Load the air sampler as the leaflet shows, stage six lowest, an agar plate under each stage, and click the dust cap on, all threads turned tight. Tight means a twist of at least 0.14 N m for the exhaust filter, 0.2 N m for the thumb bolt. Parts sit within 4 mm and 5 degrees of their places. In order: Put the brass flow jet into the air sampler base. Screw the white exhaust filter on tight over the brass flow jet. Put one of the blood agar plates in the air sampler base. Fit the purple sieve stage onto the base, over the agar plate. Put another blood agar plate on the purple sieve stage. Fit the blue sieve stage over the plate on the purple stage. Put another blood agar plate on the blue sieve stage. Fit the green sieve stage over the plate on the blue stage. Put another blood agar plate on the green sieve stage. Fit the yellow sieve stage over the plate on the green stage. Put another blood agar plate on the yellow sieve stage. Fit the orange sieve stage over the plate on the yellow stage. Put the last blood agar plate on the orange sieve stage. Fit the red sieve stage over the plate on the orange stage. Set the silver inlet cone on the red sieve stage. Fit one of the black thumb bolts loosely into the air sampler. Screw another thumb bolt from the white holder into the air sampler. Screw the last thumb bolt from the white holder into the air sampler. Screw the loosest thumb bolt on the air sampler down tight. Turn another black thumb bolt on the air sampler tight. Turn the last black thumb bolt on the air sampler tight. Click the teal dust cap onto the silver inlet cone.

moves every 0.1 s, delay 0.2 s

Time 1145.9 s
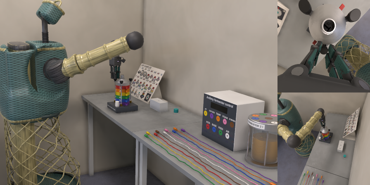C513 R461634936500600499432500427026e497554824

R500495500
R500486500
R505475499500499500517e496492493
R515466496500498500500e496494487
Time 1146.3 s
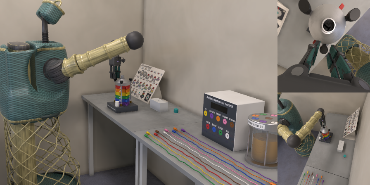C513 R461633936500600499432500427033e496554823

R529471493500496500500e498499482
R543485491500494500500e502507480
R551499490500493500500e505515481
R553507490500493500500e505516483
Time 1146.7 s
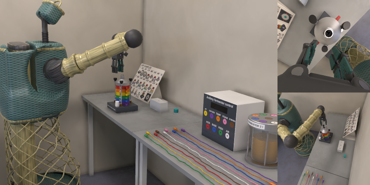C513 R468621935500600499434500425050e495551818

R552513490500493500500e505517485
R551518490500493499500e505518488
R548523490500493499500e506520490
R547527491500494499500e506520492
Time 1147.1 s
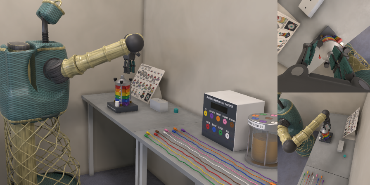C513 R490622930499600500443499418050e497558810

R546529491500494499500e506521495
R545530491500494499500e505519496
R546530491500495499500e505519497
R546529491500495499500e505519499
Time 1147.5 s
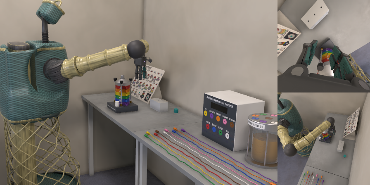C513 R511634926499600499451499413050e500567806

R545529491500496499500e505518501
R545529492500497499500e505518503
R545530492e505517505
R546530492e505518507
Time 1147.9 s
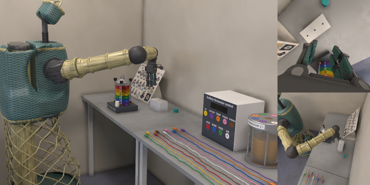C513 R531646921499600499457499410050e502575805

R546529492e505518509
R545530491e505519510
R545529491
R545529492
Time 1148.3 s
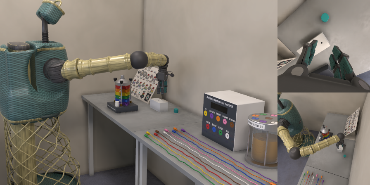C513 R552659917499600499459498409050e504583808

R541527493
R533523495e503516513
R524517496e502514509
R515512498e501508507
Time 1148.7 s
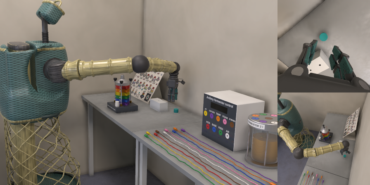C513 R571672913499600499459498409050e506590815

R508506499e501506504
Re500502500
R500500500
hold
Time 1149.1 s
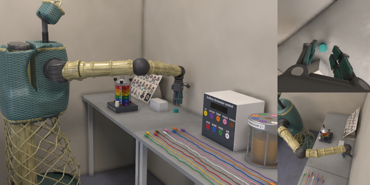C513 R578677911499600499459499409050e507595818

hold
hold
hold
hold
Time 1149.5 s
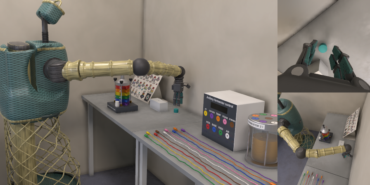C513 R579677911500600499459499409050e507595818

hold
R495507503
R492514504
R493519503
R496518502
R498516501e501509502
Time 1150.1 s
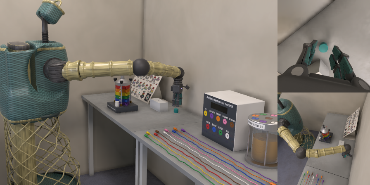C513 R577680912500600499459499409050e507596818

R499513501e501511501
R499512501e500508500
R500509500
R500505500
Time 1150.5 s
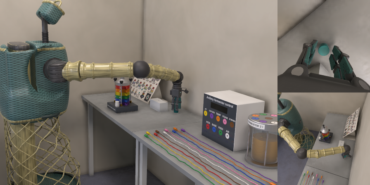C513 R576688912500600499459499409050e507600819

hold
hold
hold
hold
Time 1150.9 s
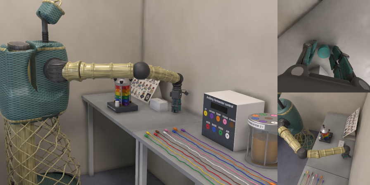C513 R576691912500600499459499409050e507601819

R499499500500500500474
hold
hold
hold
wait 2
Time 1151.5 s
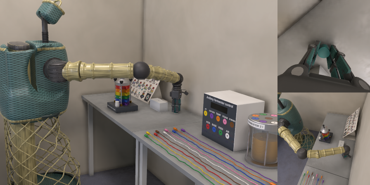C513 R576690912500600499459499409032e507601819

R500491501
R499481501
R494467501e498485492
R487459501e497480488
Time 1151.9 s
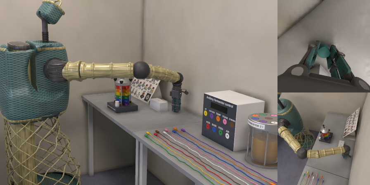C513 R576688913500600499459499409032e507600819

R479456502e497478487
R471458504e496477486
R463464505e495478484
R457470505e495481484
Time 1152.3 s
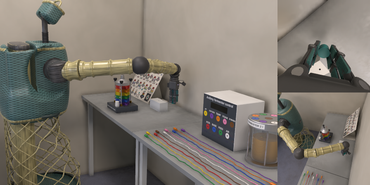C513 R569671913501600499459500409032e506592814

R455473506e495484485
R455474506e495485487
R454474506e495484489
R454474506e495484491
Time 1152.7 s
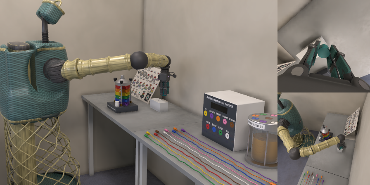C513 R551657916501600499459500409032e504583807

R454473506e495485493
R454473506e495485495
R454474506e495484496
R454474506e496486498
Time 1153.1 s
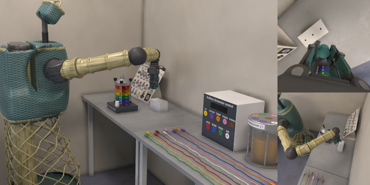C513 R531646918501600499459500409032e501576803

R454474506
R454474506
R454473507e495483504
R454474507e496485505
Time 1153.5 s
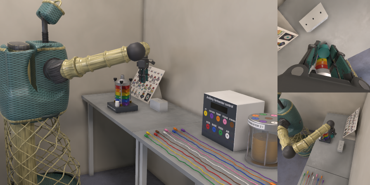C513 R512634921501600499458500409032e499569801

R455475506e496485506
R456476506e495483507
R462482505500499501500e496486508
R469489505e497490507
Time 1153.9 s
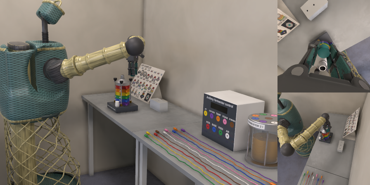C513 R492623923501600499458500409032e497561803

R478495503e498494506
R487498502
R493499501
hold
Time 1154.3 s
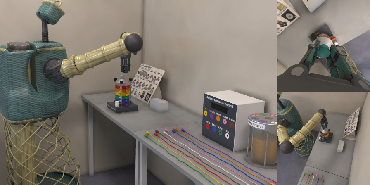C513 R480618925500600499459499409032e495556805

hold
hold
R500500501
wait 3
R493502503
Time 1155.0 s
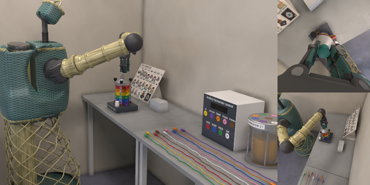C513 R479618925500600499459499409032e495556806

R488505505
R490508505
R494510503
R498511501e503506503
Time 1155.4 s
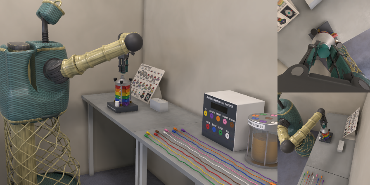C513 R476620927500600499459499409032e495555807

R499510500e503507502
R500510500e502505501
R500511500e502505501
R500512500e502505501
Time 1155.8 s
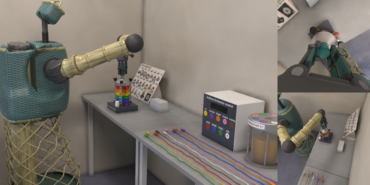C513 R475624927500600499459499409032e496557809

R500512501e502505502
R499511501e502506502
R500511501e502505502
Re502505502
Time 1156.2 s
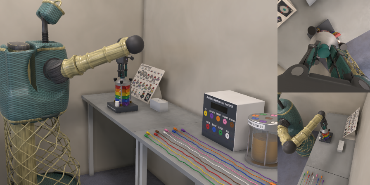C513 R475629927500600499459499409032e497559809

R500511501
hold
hold
hold
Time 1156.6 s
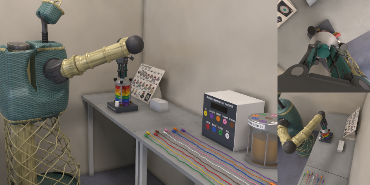C513 R475629927500600499460500409032e497559809

hold
R500504501
R500502501
R500500501500500500490
R500498500
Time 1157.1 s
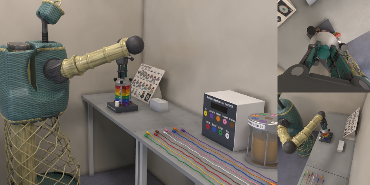C513 R475630927500600499459499409031e497560809

hold
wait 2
R500498501500500500525
hold
hold
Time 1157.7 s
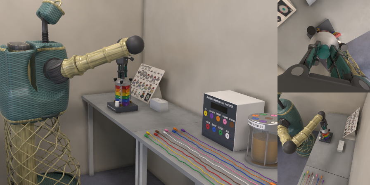C513 R475630927500600499460499409031e497559809

R499499500
hold
hold
R499495500
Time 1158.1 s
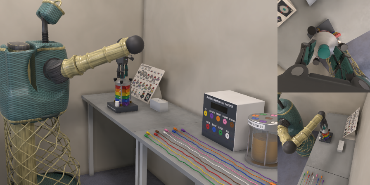C513 R475629927500600499460499409056e497559809

R499487500
R500477500e496492498
R499469500e495490498
R498463498500500500540e493486497
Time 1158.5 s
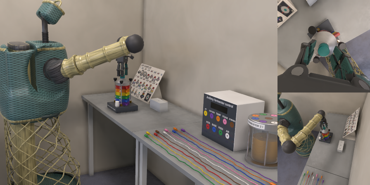C513 R475625927500600499459499409056e497558809

R495458496500500500540e492483495
R493458494500500500540e491482494
R493463493499500500535e492485495
R494472495e493488496
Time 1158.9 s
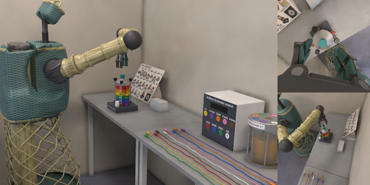C513 R474608925500600500460500409089e494552807

R496482497e495492497
R498490498e498496498
R499496499
hold
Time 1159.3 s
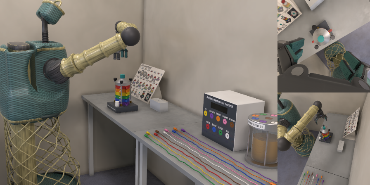C513 R472597923500600499460499409112e491546805

hold
hold
hold
hold
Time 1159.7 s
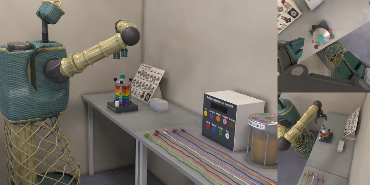C513 R471597923500600499460499409112e490546805

hold
hold
hold
hold
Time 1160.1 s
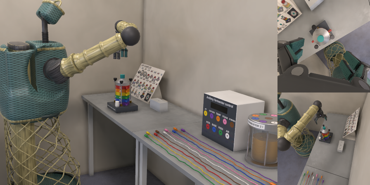C513 R471597923500600499459499409112e490546805

done
